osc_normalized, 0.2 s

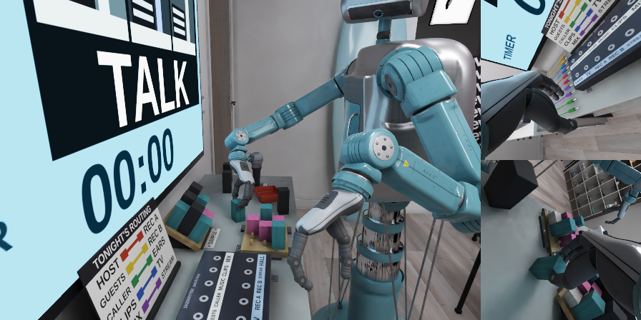R 477 35 65, 28 21 -94, -60 80 0, 30, tips 15 24 124, 20 69 125, 4 69 125. L 266 541 165, -14 32 -94, -92 -40 0, 58, tips 15 -10 124, 21 -83 125, 4 -84 125. Base. Camera 344 987 482, 13 -95 -27, -99 -13 -1

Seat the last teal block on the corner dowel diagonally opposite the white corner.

[-0.003, 0.004, 0.116, -0.008, 0.003, -0.027, 0.68, 0.000, 0.000, 0.000, 0.000, 0.000, 0.000, 0.000, 0.000, 0.000, 0.000, 0.000, 0.000, 0.000, 0.000, 0.000, -0.21, 0.000, 0.000, 0.000, 0.000, 0.000, 0.000, 0.000, 0.000, 0.000, 0.000, 0.000, 0.000]
